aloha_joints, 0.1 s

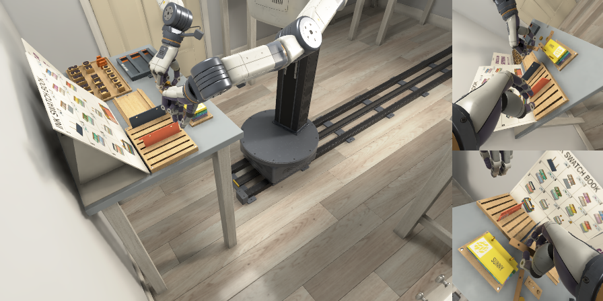R joints 103 22 -113 94 63 -57 81, 621 -27 897, 0 4 -100, 100 9 1, 5, tips 18 32 107, 19 58 109, 6 45 63, -10 43 56, -22 42 51. L joints 79 15 -40 27 88 -90 -102, 732 168 938, 28 -17 -95, 24 97 -10, 13, tips 15 -33 124, 23 -61 125, 7 -61 126, -10 -40 66, -21 -39 59. Torso joints 622. Base. Camera 1072 717 1467, -46 -51 -72, -69 72 -6
[1.383, 0.267, -0.696, 0.479, 1.537, -1.577, -1.775, 0.14, 0.015, -0.033, 0.124, 0.023, -0.061, 0.125, 0.007, -0.061, 0.126, -0.010, -0.040, 0.066, -0.021, -0.039, 0.059, 1.800, 0.382, -1.970, 1.645, 1.096, -0.999, 1.413, 0.05, 0.018, 0.032, 0.107, 0.019, 0.058, 0.109, 0.006, 0.045, 0.063, -0.010, 0.043, 0.056, -0.022, 0.042, 0.051, 0.622, 0.000, 0.000, 0.000]

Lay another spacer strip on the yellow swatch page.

[1.383, 0.267, -0.696, 0.480, 1.537, -1.576, -1.775, 0.13, 0.015, -0.033, 0.124, 0.023, -0.061, 0.126, 0.007, -0.061, 0.126, -0.010, -0.040, 0.066, -0.021, -0.039, 0.059, 1.783, 0.212, -1.948, 1.574, 1.097, -1.196, 1.702, 0.00, 0.019, 0.040, 0.103, 0.020, 0.050, 0.104, 0.006, 0.044, 0.063, -0.011, 0.042, 0.057, -0.021, 0.042, 0.051, 0.621, 0.000, 0.000, 0.000]
